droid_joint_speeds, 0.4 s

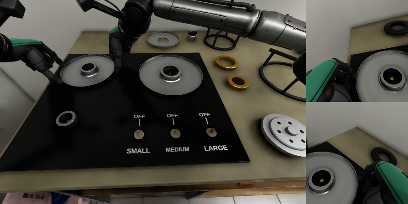R joints 115 17 -90 84 76 -56 60, 626 116 24, -11 31 -94, 95 31 -1, 42, tips 12 8 124, 14 87 125, 6 44 73, -10 40 64, -22 39 58. L joints 74 77 -44 121 65 -69 68, 576 267 24, 10 -33 -94, -95 -32 1, 44, tips 12 -7 124, 14 -88 125, 6 -44 72, -10 -40 65, -21 -39 58. Torso joints 91. Base. Camera 240 -2 284, 63 -2 -77, -2 -100 1

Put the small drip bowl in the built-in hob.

[0.19, 0.06, 0.16, -0.05, 0.19, -0.23, -0.04, 0.59, 0.000, -0.006, -0.001, 0.000, -0.025, -0.001, 0.000, 0.000, 0.003, 0.000, 0.000, 0.004, 0.002, 0.000, 0.003, 0.27, -0.09, 0.17, -0.08, 0.21, -0.41, -0.18, 0.51, 0.001, 0.008, -0.002, 0.000, -0.004, -0.001, 0.000, 0.000, 0.004, 0.000, 0.000, 0.000, 0.000, 0.000, 0.002, -0.001, 0.000, 0.000, 0.000]
